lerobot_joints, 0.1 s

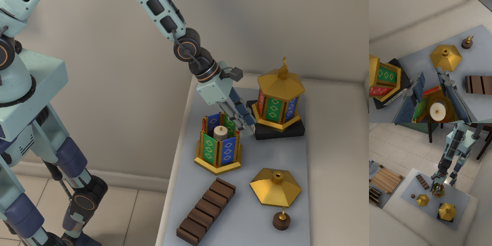R joints -39 39 -20 108 1 -1 20, 633 210 172, 60 7 -80, 11 -99 0, 32. Torso joints 400. Base. Camera 836 -681 1073, -28 65 -71, 92 40 0
{"j1.pos": -39.1, "j2.pos": 39.3, "j3.pos": -19.6, "j4.pos": 107.7, "j5.pos": 0.9, "j6.pos": -0.7, "j7.pos": 20.2, "grip.pos": 23, "t1.pos": 399.7, "forward.pos": 0.0, "left.pos": 0.0, "turn_left.pos": 0.0}

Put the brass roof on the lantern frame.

{"j1.pos": -19.1, "j2.pos": 39.8, "j3.pos": -2.0, "j4.pos": 105.8, "j5.pos": -9.2, "j6.pos": -3.2, "j7.pos": 12.1, "grip.pos": 27, "t1.pos": 399.7, "forward.pos": 0.0, "left.pos": 0.0, "turn_left.pos": 0.0}
